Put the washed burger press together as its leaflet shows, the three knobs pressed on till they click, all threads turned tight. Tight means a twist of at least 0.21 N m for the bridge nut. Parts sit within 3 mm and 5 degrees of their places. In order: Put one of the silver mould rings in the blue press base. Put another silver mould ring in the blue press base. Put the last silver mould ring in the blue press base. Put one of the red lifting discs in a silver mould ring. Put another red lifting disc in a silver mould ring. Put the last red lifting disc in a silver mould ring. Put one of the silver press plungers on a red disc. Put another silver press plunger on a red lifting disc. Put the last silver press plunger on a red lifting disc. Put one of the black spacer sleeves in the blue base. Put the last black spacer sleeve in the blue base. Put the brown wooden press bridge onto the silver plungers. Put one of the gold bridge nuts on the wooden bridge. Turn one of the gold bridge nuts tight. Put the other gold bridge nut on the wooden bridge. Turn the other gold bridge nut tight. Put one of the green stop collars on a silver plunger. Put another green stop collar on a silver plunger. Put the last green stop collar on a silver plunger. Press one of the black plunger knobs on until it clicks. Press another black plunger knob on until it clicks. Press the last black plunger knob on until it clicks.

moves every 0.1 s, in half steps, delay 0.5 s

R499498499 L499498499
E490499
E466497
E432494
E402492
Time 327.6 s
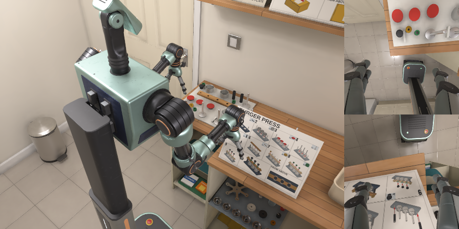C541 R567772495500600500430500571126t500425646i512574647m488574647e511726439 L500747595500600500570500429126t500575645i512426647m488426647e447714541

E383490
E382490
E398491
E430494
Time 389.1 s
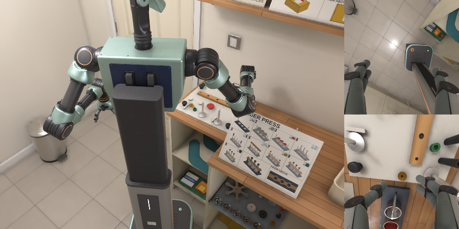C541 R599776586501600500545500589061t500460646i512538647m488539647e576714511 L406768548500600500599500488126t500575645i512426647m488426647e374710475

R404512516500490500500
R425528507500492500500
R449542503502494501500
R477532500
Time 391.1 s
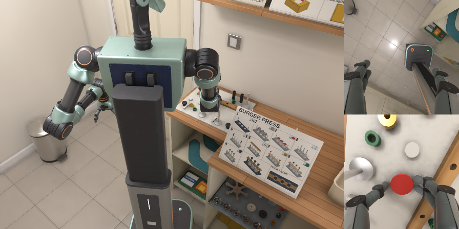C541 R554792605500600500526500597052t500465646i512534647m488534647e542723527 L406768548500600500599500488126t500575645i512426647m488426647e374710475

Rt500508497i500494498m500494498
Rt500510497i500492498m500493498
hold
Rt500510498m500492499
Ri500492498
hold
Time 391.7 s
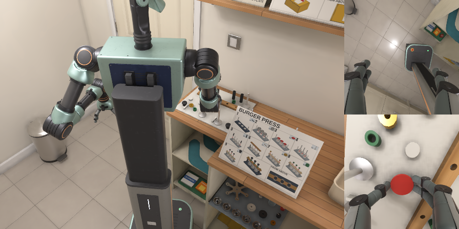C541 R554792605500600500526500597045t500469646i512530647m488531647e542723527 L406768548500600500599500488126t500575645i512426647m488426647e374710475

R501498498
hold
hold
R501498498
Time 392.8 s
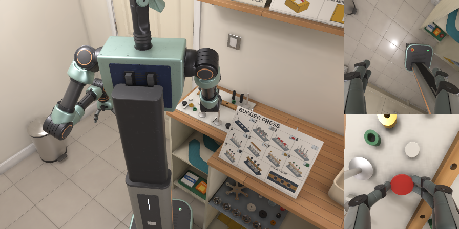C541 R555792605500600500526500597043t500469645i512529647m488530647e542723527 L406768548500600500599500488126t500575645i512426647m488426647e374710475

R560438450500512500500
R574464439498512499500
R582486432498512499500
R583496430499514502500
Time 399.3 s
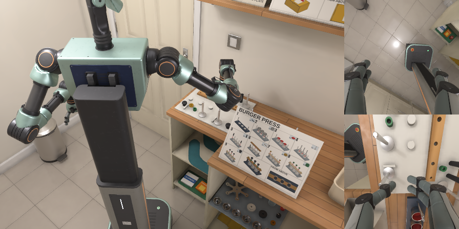C541 R564763583500600500557500582023t500479646i512520647m488520647e559697504 L362768544500600500600500495126t500575645i512426647m488426647e338710470

hold
hold
hold
hold
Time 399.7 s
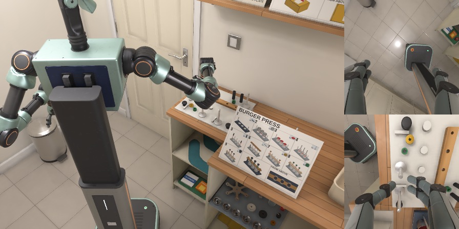C541 R541763587501600500554500584023t500479646i512520647m488520647e536697508 L340768541501600500600499498126t500575645i512426647m488426647e318710466

hold
hold
hold
hold
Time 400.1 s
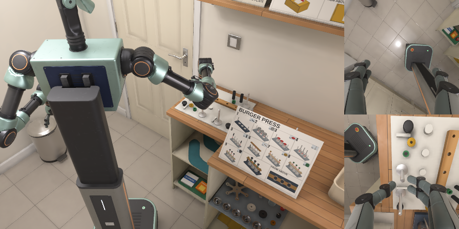C541 R541764587500600500554500584023t500479646i512520647m488520647e533697508 L340767541500600500600500499126t500575645i512426647m488426647e315710465

hold
R501502499
R500516497
R501534496
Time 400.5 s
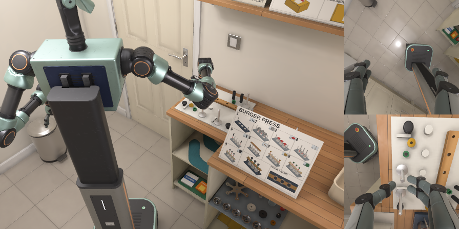C541 R539763587500600500554500584023t500479646i512520647m488520647e533697508 L339768541500600500600500498126t500575645i512426647m488426647e315710465

R500554497
R500564497t500505500i500495500m500495500
R499556499i500494500
R500540500t500506500i500494500m500494500
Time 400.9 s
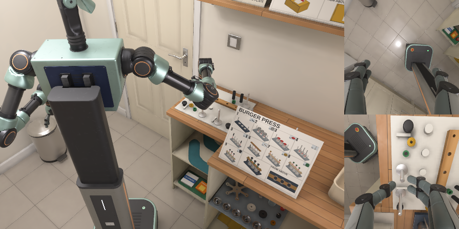C541 R540764587500600500554500584023t500479646i512520647m488520647e533698508 L340768541500600500600500498126t500575645i512426647m488426647e315710465

R500520497t500506500i500494500m500494500
Rt500505500i500494500m500494500
Rt500506500i500494500m500494500
R499496499t500506500i500494500m500494500
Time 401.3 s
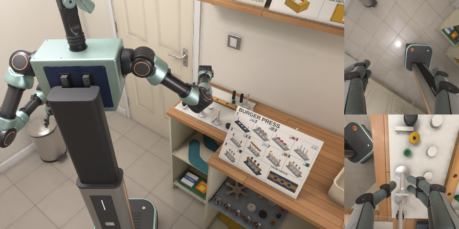C541 R541777587500600500554500584019t500481646i512518647m488518647e528704509 L339768541500600500600500498126t500575645i512426647m488426647e315710465

Rt500501499i500498499m500494499
Rt500503498i500496498m500498499
Rt500505497i500494497m500498498
Ri500495498m500500499
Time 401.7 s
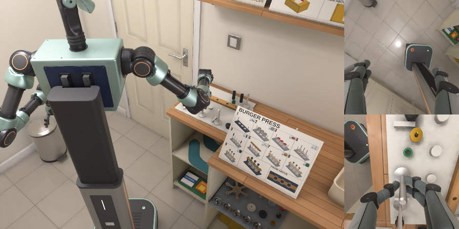C541 R541781587500600500554500584006t500488646i512511647m488511647e525707510 L339768541500600500600500498126t500575645i512426647m488426647e315710465

Ri500495498
Ri500494498
hold
Rm500499500
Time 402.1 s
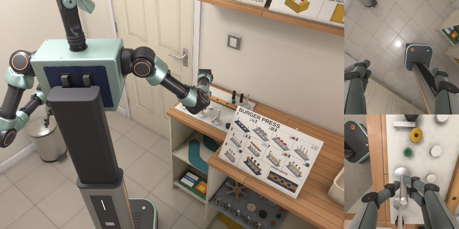C541 R541781587500600500554500584002t500489646i512510647m488506646e525707510 L339768541500600500600500498126t500575645i512426647m488426647e315710465

R500494500
R506478503
R513462510501498499500
R531462528504494499500
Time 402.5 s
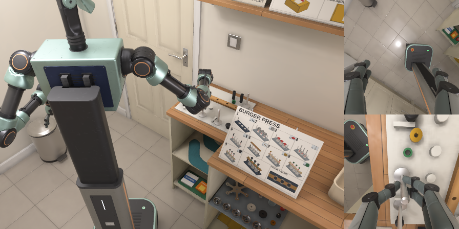C541 R541781587500600500554500584001t500490645i512510647m488506646e525707510 L339768541500600500600500498126t500575645i512426647m488426647e315710465

R553470546504490499500
R563480556504490499500
R562490557506490497500
R554494550506492497500
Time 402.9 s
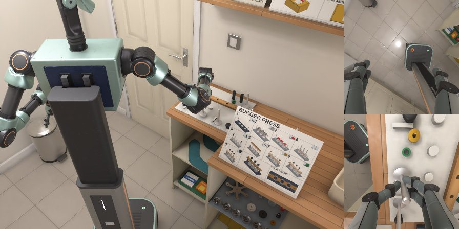C541 R541779587500600500554500584000t500490645i512510647m488506646e525706511 L339768541500600500600500498126t500575645i512426647m488426647e315710465

R542494538504494499500
R523494519
R507496504
hold
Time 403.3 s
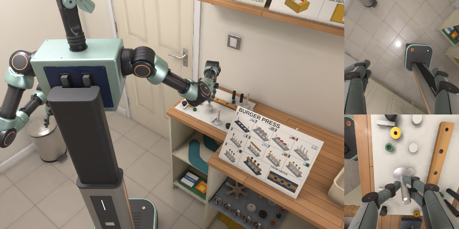C541 R553773598501600503548497588000t500490645i512510647m488506646e526703520 L339768541500600500600500498126t500575645i512426647m488426647e315710465

hold
hold
B505494494
Rm500501500 B512484483
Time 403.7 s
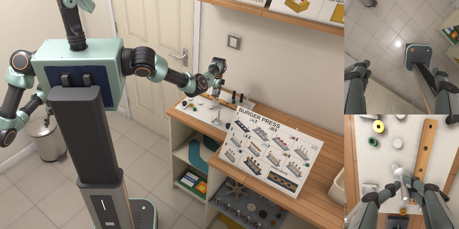C541 R561772605501600505545495589000t500490645i512510647m488506646e524701532 L339768541500600500600500498126t500575645i512426647m488426647e315710465

B520473472
B528464462
B533456455
B534453452
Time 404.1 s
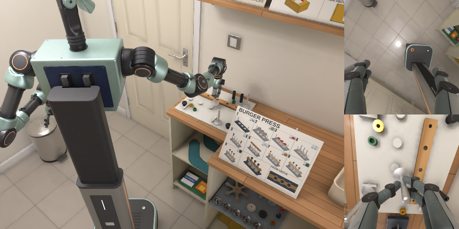C541 R562772605502600506545494589000t500490645i512510647m488506646e524701532 L340768541500600500600500498126t500575645i512426647m488426647e315710465

B536451449
B534455452
B530459457
Ri500493497 B524467464
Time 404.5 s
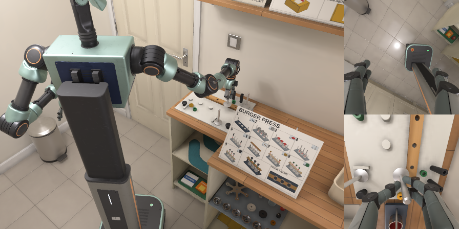C541 R580771599503600506552493585001t500490645i512510647m488507646e538701531 L353768554501600501600499490126t500575645i512426647m488426647e324710481

B518476474
B510487486
hold
R487490498499500497500
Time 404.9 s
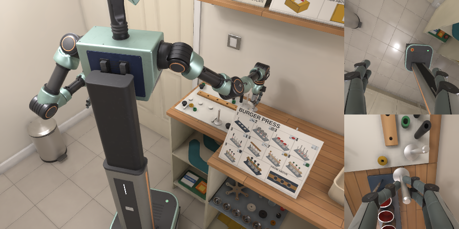C541 R622773587503600505565494576001t500490645i512510647m488507646e564701526 L391768579500600500597500474126t500575645i512426647m488426647e346710508

hold
hold
hold
hold
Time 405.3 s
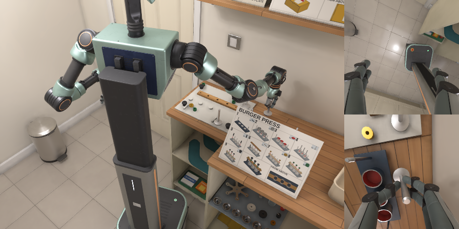C541 R638773579503600505570494571001t500490645i512509647m488507646e578701520 L407767586499600500595501468126t500575645i512426647m488426647e358709521

R503500499
hold
hold
R501476485
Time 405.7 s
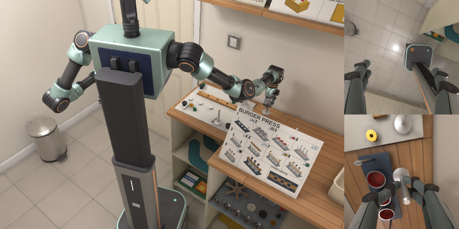C541 R635772578504600505570494571001t500490645i512509647m488507646e578701520 L404768585500600500595500468126t500575645i512426647m488426647e358709521

R509462469500498500500
R519468445500496500500
R528478422503494499500
R532486413503492499500
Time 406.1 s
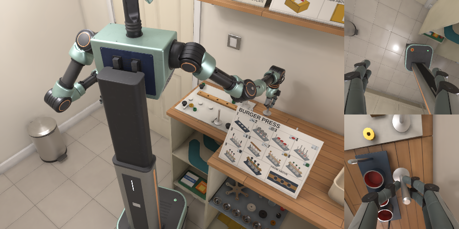C541 R637773579504600505570494571001t500490645i512509647m488507646e578701521 L406768586500600500595500468126t500575645i512426647m488426647e359710521

R531492410503492499500
R531496410501492498500
R531498415500492500500 L497500501
R527500424500494500500
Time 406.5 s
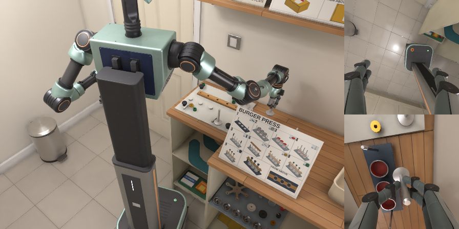C541 R639767570504600505568493573000t500490645i512509647m488507646e581698513 L405768586500600500595500468126t500575645i512426647m488426647e359710521

R520504441
R512502463
hold
hold
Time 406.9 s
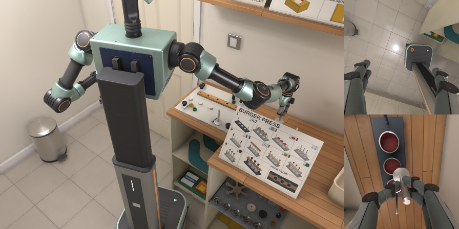C541 R647766550505600506563492577000t500490645i512509647m488507646e586689497 L405768585500600500595500468126t500575645i512426647m488426647e359710521

hold
hold
R499504502501498498500
R499510502
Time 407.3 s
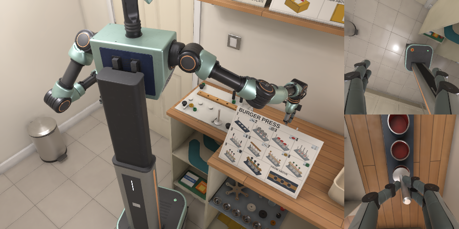C541 R651767540505600507562492578000t500490645i512509647m488507646e588683491 L406768586500600500595500468126t500575645i512426647m488426647e359710521

R497516501501498498500
R498518499
R498518499
R498518499
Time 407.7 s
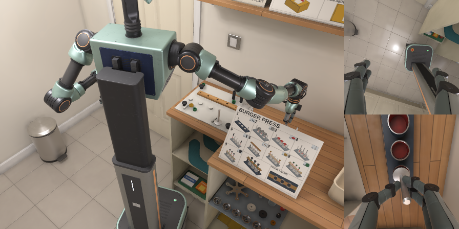C541 R651767540505600507562492578000t500490645i512509647m488507646e588683491 L406768586500600500595500468126t500575645i512426647m488426647e359710521

R497518501
R498516499
R496508498
hold
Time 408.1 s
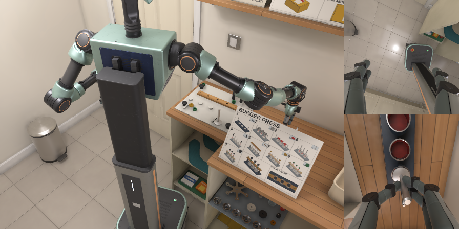C541 R651771540506600507561491579000t500490645i512509647m488507646e587686492 L406768586500600500595500468126t500575645i512426647m488426647e359710521

hold
hold
hold
Rt500503499i500495498
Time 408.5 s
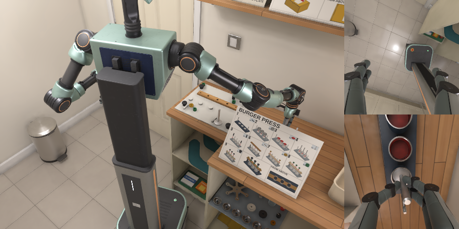C541 R651776540505600507561491579000t500490645i512509647m488507646e585690495 L406768586500600500595500468126t500575645i512426647m488426647e359710521

Rt500501500i500498499
Rt500499500i500501500m500501500
Rt500498500i500502500m500503500
Rt500497500i500503500m500504500
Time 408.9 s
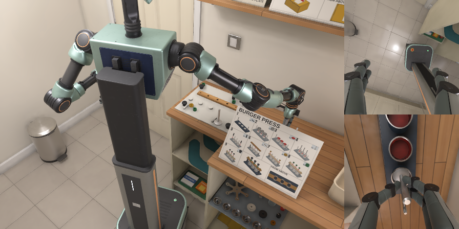C541 R651776540506600507561491579000t500490645i512509647m488507646e585690495 L406768586500600500595500468126t500575645i512426647m488426647e359710521

Rt500495500i500504500m500505500
R497492501t500492500i500509499m500510500
R498468499i500507500m500509501
R498440499t500498500i500502500m500504501
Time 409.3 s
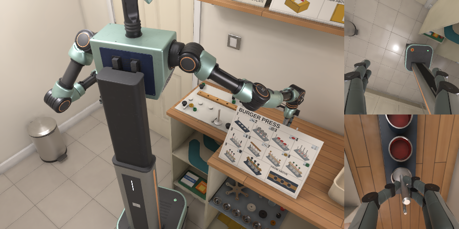C541 R651776540506600507561491579002t500489646i512511647m488507646e585690495 L406768586500600500595500468126t500575645i512426647m488426647e359710521

R495418506t500497500i500502500m500504501
R488412521t500498500m500502500
R472438551499500502500
R459476582
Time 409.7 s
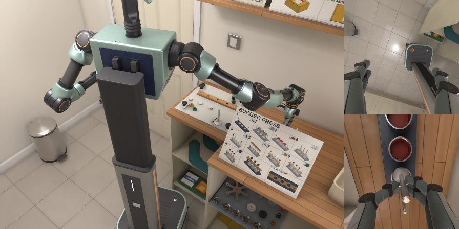C541 R651775540506600507561491579015t500483646i512516647m488514646e585689495 L406768586500600500595500468126t500575645i512426647m488426647e359710521

R454498598499500502500
R447508597
R431510584497500501500
R417508564496500503500
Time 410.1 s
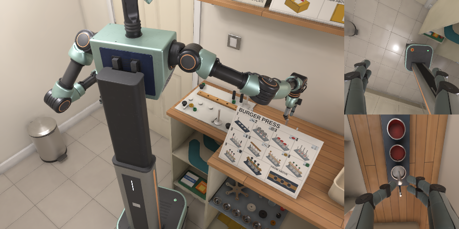C541 R650758544506600507561491579022t500480646i512519647m488519647e590676488 L406768585500600500595500468126t500575645i512426647m488426647e359710521

R402506540
R393506518499500502500
R388506500
R392506493498500504500
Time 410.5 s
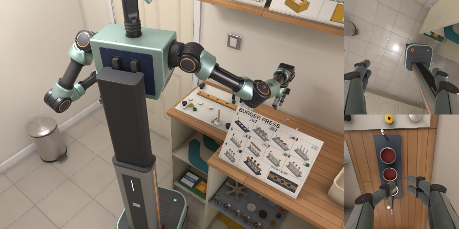C541 R639758564505600506561493579023t500479646i512520647m488519647e586688498 L406768586500600500595500468126t500575645i512426647m488426647e359710521

R392506489
R391506490496500503500
R388504491496500503500
R391504490498500504500
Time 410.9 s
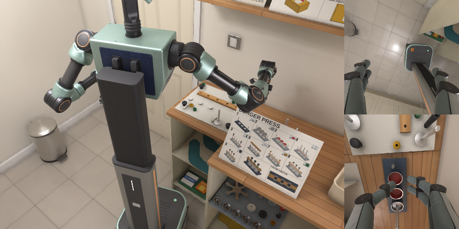C541 R618760572504600504561495579023t500479646i512520647m488519647e582696499 L405768586500600500595500468126t500575645i512426647m488426647e359710521

R391506490498500504500
R394506489496500503500
R403504492
R417502492
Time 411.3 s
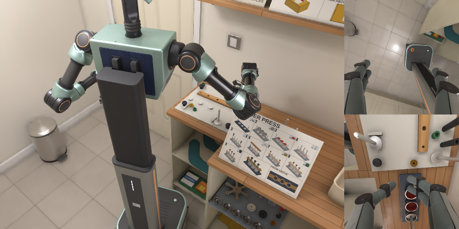C541 R594761571503600502561497579023t500479646i512520647m488519647e577700492 L405768586500600500595500468126t500575645i512426647m488426647e359710521

R451500496499500502500
R483500498
hold
hold
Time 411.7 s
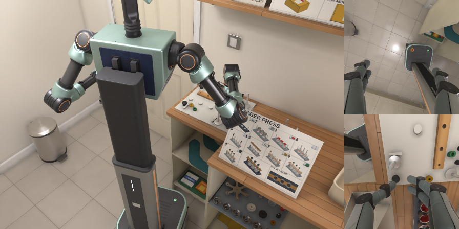C541 R573763569501600501561499579023t500479646i512520647m488519647e564711490 L405768586500600500595500468126t500575645i512426647m488426647e359710521

hold
hold
R500516500
R503538504
